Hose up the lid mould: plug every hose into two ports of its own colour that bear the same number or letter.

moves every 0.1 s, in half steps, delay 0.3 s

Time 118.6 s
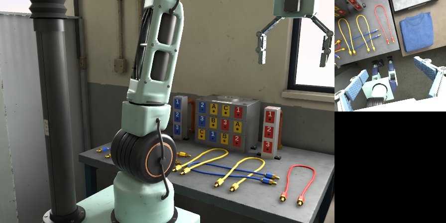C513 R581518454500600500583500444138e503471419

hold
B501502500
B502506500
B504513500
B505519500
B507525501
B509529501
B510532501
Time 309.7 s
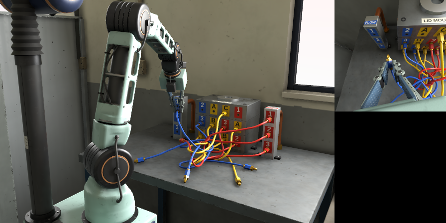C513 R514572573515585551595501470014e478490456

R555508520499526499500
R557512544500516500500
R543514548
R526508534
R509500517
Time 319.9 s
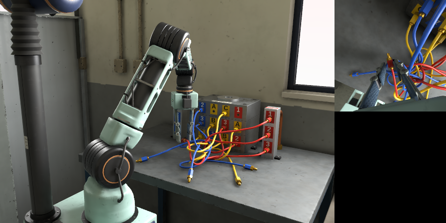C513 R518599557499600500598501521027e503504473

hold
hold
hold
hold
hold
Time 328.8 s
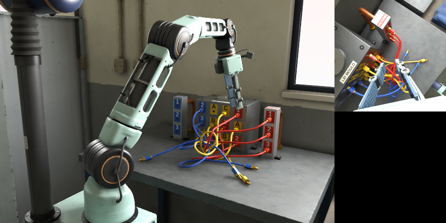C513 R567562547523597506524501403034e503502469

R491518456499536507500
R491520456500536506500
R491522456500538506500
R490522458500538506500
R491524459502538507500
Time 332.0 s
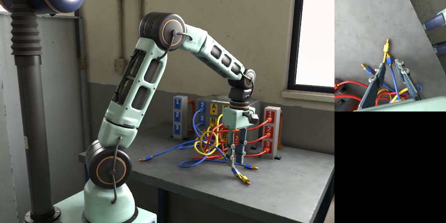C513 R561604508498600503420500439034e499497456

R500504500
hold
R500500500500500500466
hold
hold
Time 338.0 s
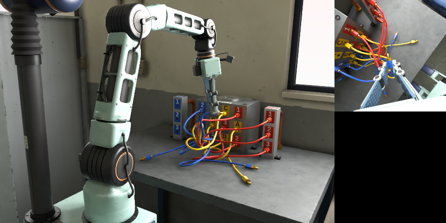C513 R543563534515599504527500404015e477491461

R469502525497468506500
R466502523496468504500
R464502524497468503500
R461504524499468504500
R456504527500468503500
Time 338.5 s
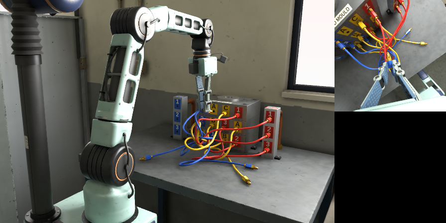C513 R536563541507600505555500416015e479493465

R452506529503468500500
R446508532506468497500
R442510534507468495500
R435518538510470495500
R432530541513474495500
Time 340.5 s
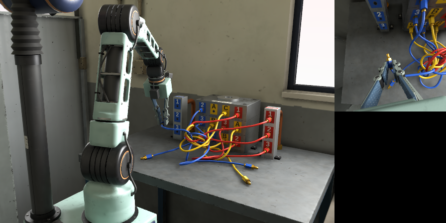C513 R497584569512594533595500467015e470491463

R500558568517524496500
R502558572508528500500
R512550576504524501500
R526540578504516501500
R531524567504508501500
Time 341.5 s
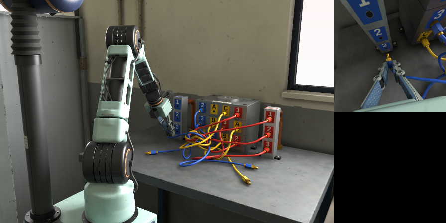C513 R504606598531585543583499444015e470504491

hold
hold
hold
hold
R495502509503502503500
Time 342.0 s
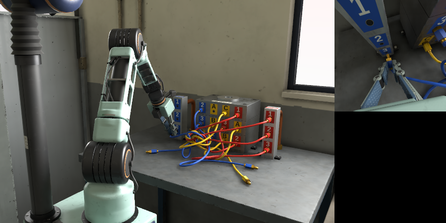C513 R506606601531585543583499444015e471505493

R495504512496502507500
R496506513489500512500
R496508513485500513500
R495506512486502515500
R493504510493502510500
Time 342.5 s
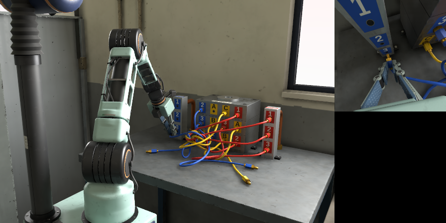C513 R506606601529586542582499443015e472506494

R496504507
hold
R497504506501502501500
hold
hold
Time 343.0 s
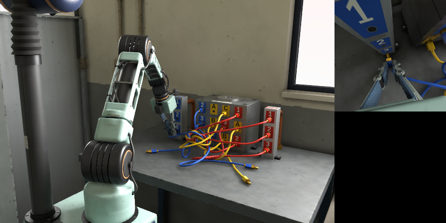C513 R506606602522592532583500444015e477510498

R500504508
R503506511
R505506515
R505504518
R506502520
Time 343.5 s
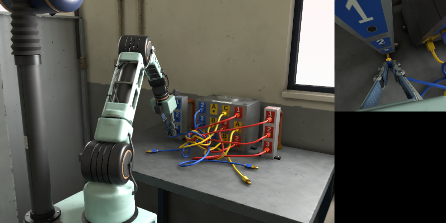C513 R506606602522592531583499444015e477510499

R508504521
hold
hold
R510506525
R516506533
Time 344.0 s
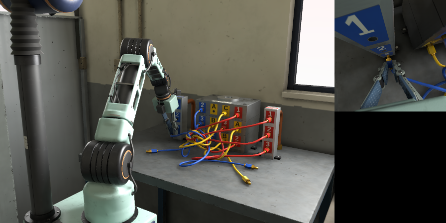C513 R508607604522593531583499444015e479512501

R519506539
R525508544
R528508550
R528510550
hold
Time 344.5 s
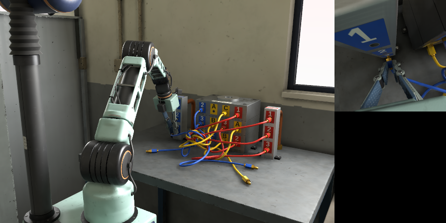C513 R508606605520594528583499444015e480515503

R519512539
R512512528
R503512514
R498512509
R496510504
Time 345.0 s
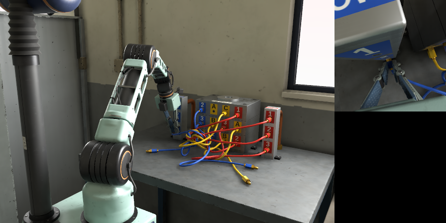C513 R510606607520594527583499444014e481517505

R496510504
R496510504
hold
hold
R499500501500500500500
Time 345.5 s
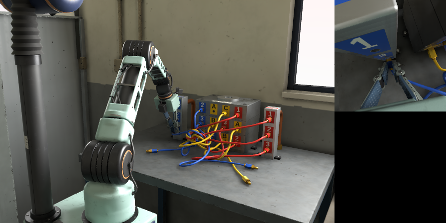C513 R510606607522593531583500444014e479514502

hold
hold
hold
R500498500500500500500
hold
hold
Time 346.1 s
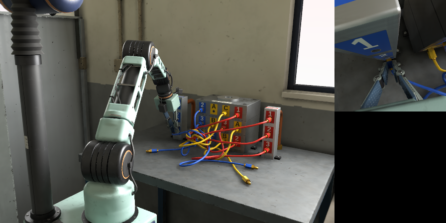C513 R510606607522593531583499445014e479514502

hold
R500500500503502500515
hold
hold
hold
R501498499
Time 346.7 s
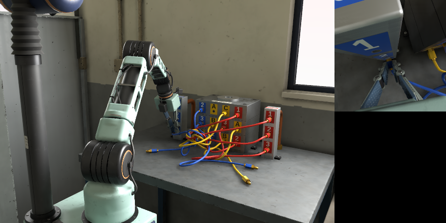C513 R510606607521593530584499446015e480514502

R500488497504494501500
R497478494504484501500
R495464490501476501500
R491456489500468500504
R491456486499464499500
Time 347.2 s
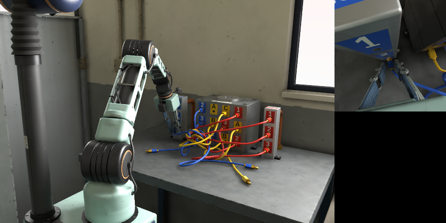C513 R509605607520592532585500447030e480513501

R488460484497462500500
R484464482499462501500
R484466479499462501500
R482470475499462501500
R481474477497462500500
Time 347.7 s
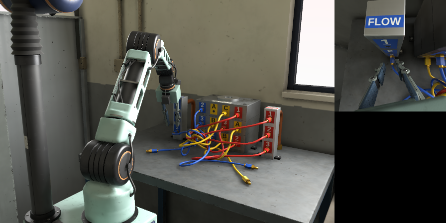C513 R507594603510592537596500473034e485507493

R481476477497462500500
R479478475499464501500
R479482473500464500500
R478482474499462499500
R478484474497462500500
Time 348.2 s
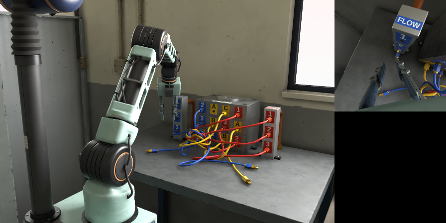C513 R502586597496593537600500509034e489504485

R479488473499462501500
R478490471500462500500
R476492473499462499500
R478494474497462500500
R481496474497464500500
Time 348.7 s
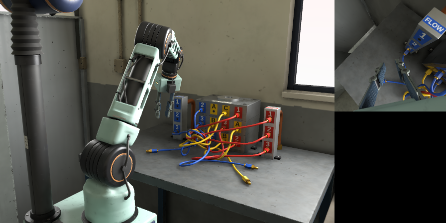C513 R496581590484593533590500543034e492502480

R480500471499464499500
R480502471500462500500
R482506472500462500500
R486510474499464499500
R485514475499462499500
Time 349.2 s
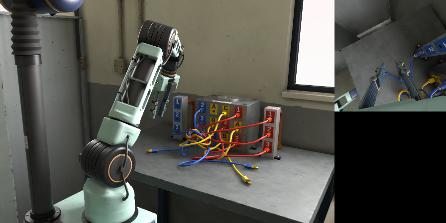C513 R490579582475593525570500572034e494502478

R490518475497462500500
R493522475499462499500
R495528476500462500500
R499536477500464500500
R506542479499464499500
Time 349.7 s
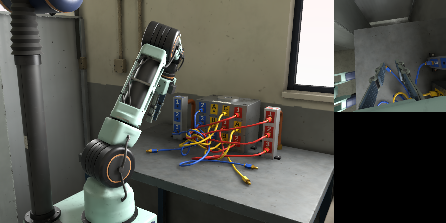C513 R486582575468594514540500592034e498503478

R506544481499464499500
R507542487500466497500
R508538488501472499500e523522513
R505530491500478500500
R504516496
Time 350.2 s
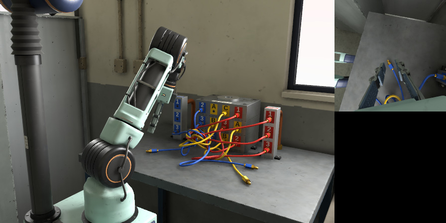C513 R486592569466594503506499600034e503507481

R500506500
hold
hold
R504526501500496497500
R509550502500492497500
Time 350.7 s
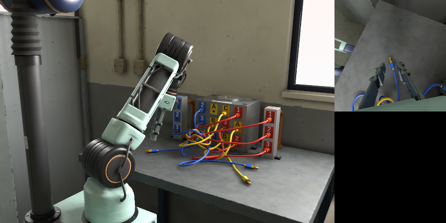C513 R487599567466594497489499599034e506511483

R510556504500490500500
R509548502500492500500
R504536501500494497500
R501526501
R500512500500500500500
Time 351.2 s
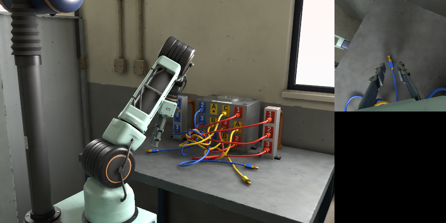C513 R489607567468595495484499599034e508514486

hold
hold
R500498500500500500466
R500500500
hold
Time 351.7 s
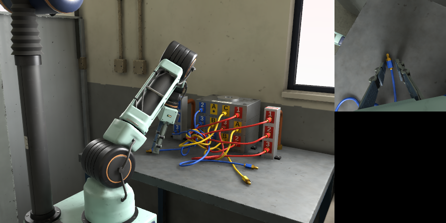C513 R490613568468595494482500598034e510517488

hold
hold
hold
hold
hold
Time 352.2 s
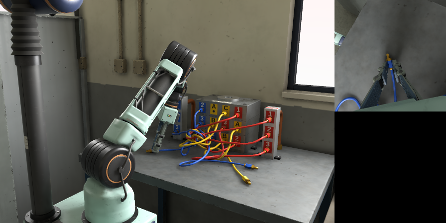C513 R490613568468595494482500598017e510517488

hold
hold
R500496500500506500500
R500490500500512500500
R501482499500520500500
R503478500501528501500
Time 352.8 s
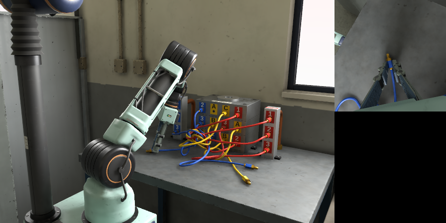C513 R490613568468595494482500598016e510517488

R503474500501534501500
R503474500500534500500
R504474501500534500500
R504476501500534500500
R506478500499532501500
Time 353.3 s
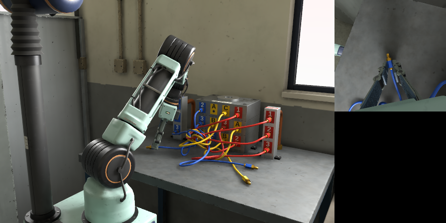C513 R490608568467595502503499600016e508512483

R504478501499532501500
R504478504500532500500
R506480505501534499500
R506482505500534500500
R506482508500532500500
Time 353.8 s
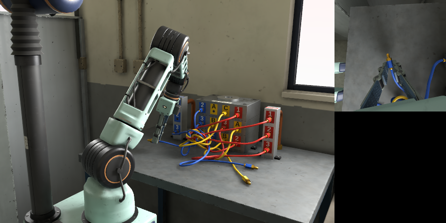C513 R491602568469594511534500594016e503506477

R506482511500534500500
R506482511500534500500
R508480512500532500500
R509482514500534500500
R508482515500534500500
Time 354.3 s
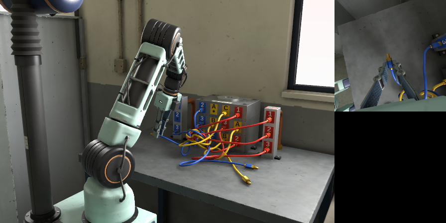C513 R493597570474594521562500578016e497501473

R505482515500534500500
R506482514499534499500
R506484514499534499500
R505486515500534500500
R505488515500532500500
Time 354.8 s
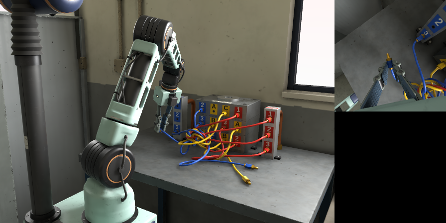C513 R495592574481594528583500555016e491498472

R503488514500532500500
R502490513500534500500
R500492511500534500500
R498494511500534500500
R498496509500534500500
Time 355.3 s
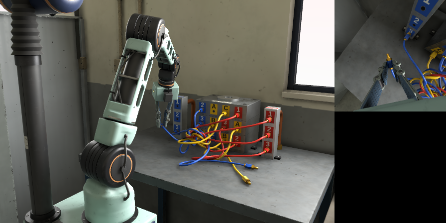C513 R496589578491594532596501527016e487497473

R496498507500534500500
R495498506500534500500
R495498506499534499500
R496498507499534499500
R495500509500534500500
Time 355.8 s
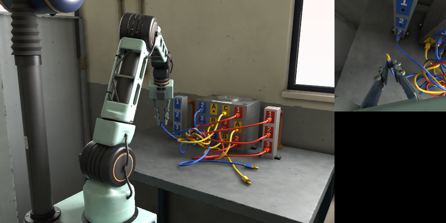C513 R496588581501594533600501495016e482496474

R496500513501534501500
R501500517500534500500
R508500529500534500500
R517502543500530500500
R532506560499522501500
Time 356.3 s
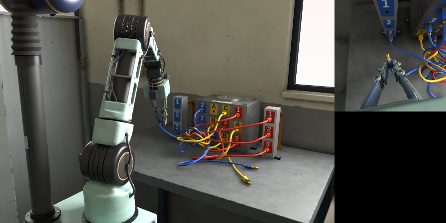C513 R495588583512594531593500464016e477497477

R541510568500512503500
R535510557501504501500
R523506537
R514502523
R511500518
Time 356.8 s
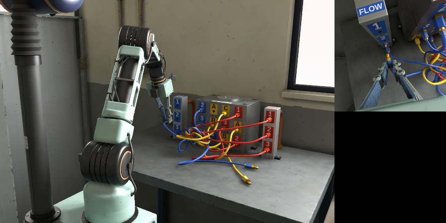C513 R502589596518595526583499444016e479505491

hold
hold
hold
R500500506
R500500508
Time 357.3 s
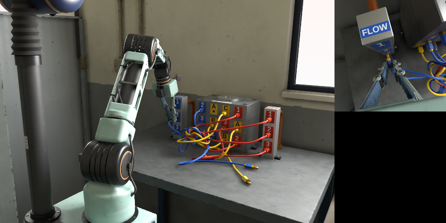C513 R506590602519595526583499444016e481510497

R503500511
R506498514
R506498517
R506500517
R503498514
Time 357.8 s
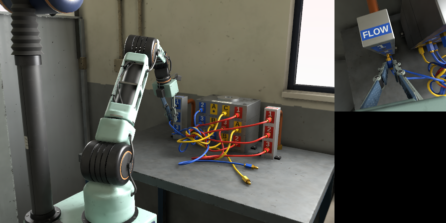C513 R507590603519595526583499444016e482511498

hold
hold
R508498518
R514500526
R518500533
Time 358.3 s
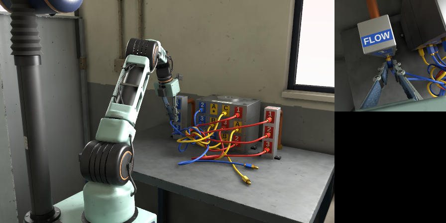C513 R508590605518595525582499443016e482513500

R520498535
R523498540
R525500544
hold
R518500533
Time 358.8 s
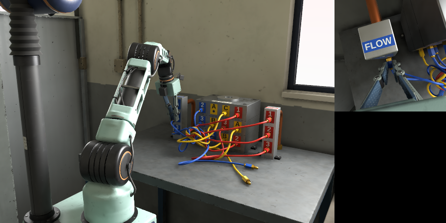C513 R509590606517596522582499443014e483517504

R509500522
R500500508
R496500502
R494500497
hold
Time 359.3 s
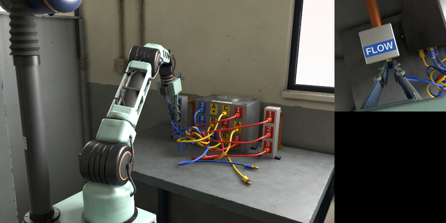C513 R510590607517596522582498443015e484518505

hold
R499498499500500500500
hold
hold
hold
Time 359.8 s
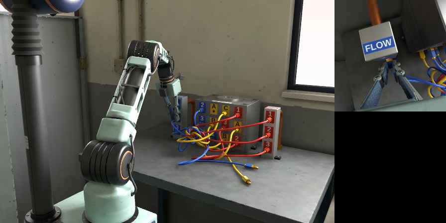C513 R510590607519595526583499444014e483514502

R499500499500500500515
hold
hold
hold
R501498499
R497488497501500501500
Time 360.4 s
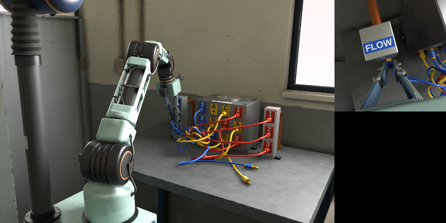C513 R509590607519595525583499444023e483515502

R493472496
R494448486501506501500
R496428472497512503500
R502426448496520504500
R506440429496526504500
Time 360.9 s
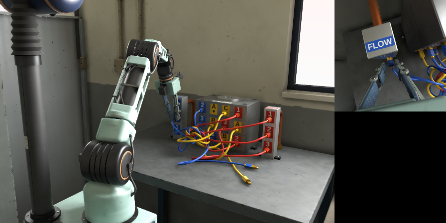C513 R509587606518595526583500444030e482514501

R512460413496530502500
R519478409494530503500
R527490408495532506500
R537494409495532506500
R544496413496530504500
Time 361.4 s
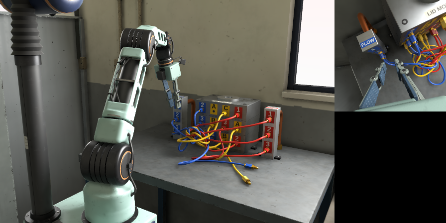C513 R510571591520596521570501429030e479504490

R552498417496528504500
R557498420496528504500
R559500424496530504500
R562502427497532506500
R562502432499532504500
